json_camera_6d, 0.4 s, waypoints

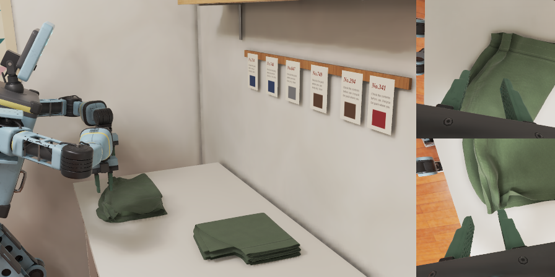R -402 194 1887, 3 97 26, 92 -13 38, 36. L -465 101 2233, 3 96 26, 94 -12 33, 46. Base. Camera 1589, -3 -96 -26
{"right": {"position": [-0.402, 0.194, 1.887], "rotation": [-0.396, -0.224, 0.891, 0.918, -0.125, 0.377], "gripper": 0.036}, "left": {"position": [-0.465, 0.101, 2.233], "rotation": [-0.352, -0.235, 0.906, 0.935, -0.118, 0.333], "gripper": 0.046}, "base": [0.000, 0.000, 0.000]}

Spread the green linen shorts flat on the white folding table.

{"right": {"position": [-0.397, 0.238, 1.881], "rotation": [-0.421, -0.220, 0.880, 0.907, -0.130, 0.401], "gripper": 0.032}, "left": {"position": [-0.455, 0.126, 2.283], "rotation": [-0.353, -0.236, 0.906, 0.935, -0.120, 0.333], "gripper": 0.046}, "base": [0.000, 0.000, 0.000]}
